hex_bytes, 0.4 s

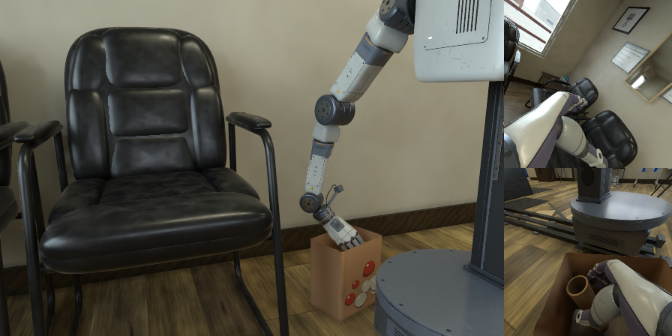R 345 550 1222, 48 82 32, 43 10 -90, 57, tips 16 11 125, 21 82 125, 4 83 126, -12 82 121, -27 84 110. L -47 -403 588, -14 22 96, 99 5 13, 96, tips 15 12 123, 21 -106 124, 4 -106 125, -13 -107 122, -28 -104 102. Camera 743, -1 21 98, 100 3 0

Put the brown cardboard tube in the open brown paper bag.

8667EE76F800800800696800800800800800800800800800800800800800800800800800800800800800000800800800800800800800800800800800800800800800
